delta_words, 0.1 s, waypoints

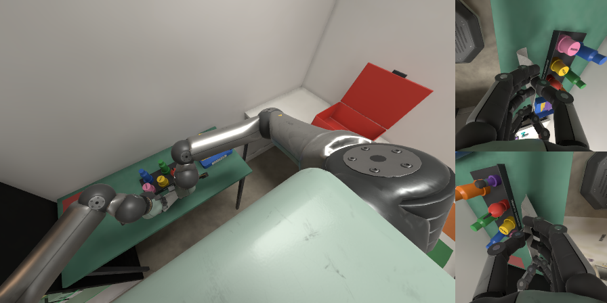R -195 672 278, -30 93 22, 47 35 -81, 0, tips 0 -9 145, 23 -5 144, 0 6 149, -23 -1 144. L -284 674 215, -7 93 36, -56 -34 76, 0, tips 0 8 146, 23 5 145, 0 -8 149, -23 2 145. Base. Camera 808, 0 82 57, 100 0 0

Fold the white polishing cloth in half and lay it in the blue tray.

R right 1 up 12 away 8 tipaway 2 tipleft 1t500508496i500500500m500490496r500500501 L right 1 up 11 away 8 tipaway 2 tipleft 2t500489495i500499500m500511496r500500500 B500500500
